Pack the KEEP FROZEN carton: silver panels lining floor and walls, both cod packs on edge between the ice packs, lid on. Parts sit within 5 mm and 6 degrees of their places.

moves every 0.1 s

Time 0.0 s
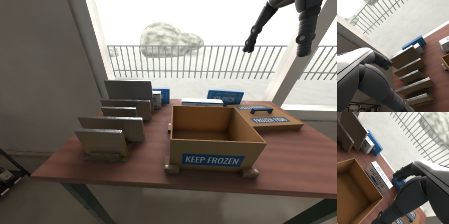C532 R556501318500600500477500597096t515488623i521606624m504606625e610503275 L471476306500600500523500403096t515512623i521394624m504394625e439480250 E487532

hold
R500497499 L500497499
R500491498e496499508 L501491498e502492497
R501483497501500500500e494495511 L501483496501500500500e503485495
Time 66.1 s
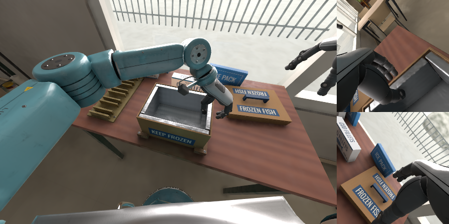C554 R601549318500600500494500600096t515488623i521606624m504606625e636533238 L540581310501600500405501532034t515478624i521430625m504429625e450537300 E496553

L495496501
hold
hold
hold
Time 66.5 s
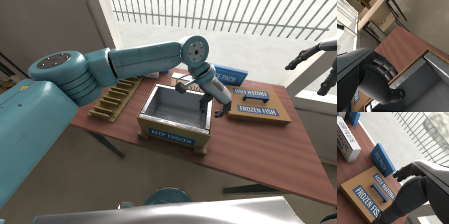C554 R601549318500600500494500600096t515488623i521606624m504606625e636533238 L539580310501600500405501532033t515477624i521430625m504429625e449536300 E496553

hold
R498502511500502500500t500505501i500495501m500494500 L500489500
R495505523500504500500t500511501i500489501m500489500 L499476501500498501500e500482500
R491508536500507500500t500511501i500487501m500488500 L494465503500492501500e491470499
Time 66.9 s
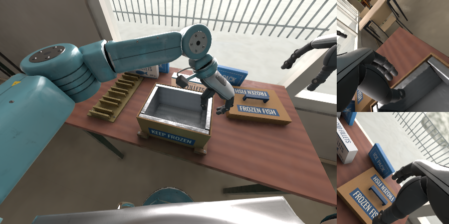C554 R599550324500600499498501600086t515496624i521597626m504598625e635532242 L539574311500600500404500530033t515477624i521430625m504429625e449533300 E496553

R490510544501509500500t500512500i500489500m500488500 L487460504500485500500e482466499
R488510548501510500500t500512500i500489500m500488500 L476461507500482500500e469469497
R488511549500510500500t500512500i500489500m500488500 L465468511500481500500e462476496
R488510550500510500500t500512500i500489500m500488500 L458477514500480500500e455480493
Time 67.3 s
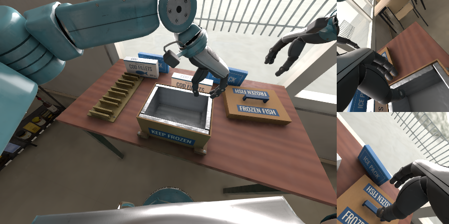C554 R595555345499600499512501599057t515510624i521582626m504583625e630529260 L527559314500600501400500504033t515477624i521430625m504429625e437521299 E496553

R488511550501510499500t500501500i500500499m500499500 L454484515499480500500e453484490
R489511550501510499500t500509499i500495499m500497499 L452490515499480500500
R489510550501510500500t500500499i500497500m500497500 L451493515500481500500
R489511549501510500500t500504500i500495500m500495500 L451495515500481500500
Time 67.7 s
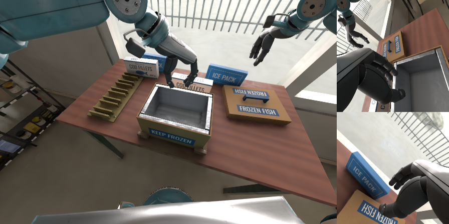C554 R590559366500600499527501596046t515516624i521577625m504578625e620528278 L507555321501600501403501475033t515477624i521430625m504429625e418515294 E496553

R489511549501510500500i500499500m500500501 L451496516500480501500e462493482
R489515548501510499500t501516498i500491499m500496499 L451496515499480501500e464493480
R489519546501510499500t500501500i500499500m500498500 L451496515499481500500
R491528539501507500500t500505500i500496500m500496500 L451496515500481500500
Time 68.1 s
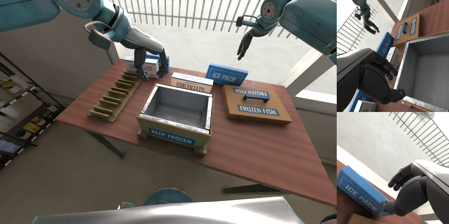C554 R585566385500600499540501592035t516523624i521572625m504575625e604528293 L486552327501600500415501448033t515477624i521430625m504429625e402513286 E496553

R493535530501504500500t499494501i500503501m500500501 L451496516500480501500
R497534517e483512509 L452495515500480501500e475497479
R499528507m500501500e494509503 L452496515500481501500e478497479
R501515502 L452496515500481500500e481499481
